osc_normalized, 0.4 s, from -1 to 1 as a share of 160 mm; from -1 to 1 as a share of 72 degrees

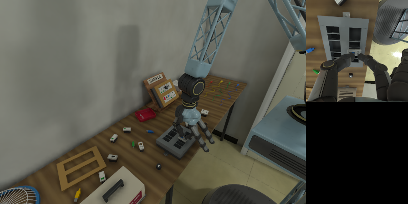R 421 233 897, 0 0 -100, -98 -20 0, 7, tips 0 -18 176, 30 124 157, 0 12 178, -30 124 158. Camera 87 687 1431, 67 -52 -53, -62 -79 -2

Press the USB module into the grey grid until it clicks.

[-0.001, 0.001, -0.096, 0.000, 0.000, 0.000, 1.00, 0.000, 0.028, 0.000, 0.000, 0.000, 0.000, 0.000, -0.018, 0.000, 0.000, 0.000, 0.000]
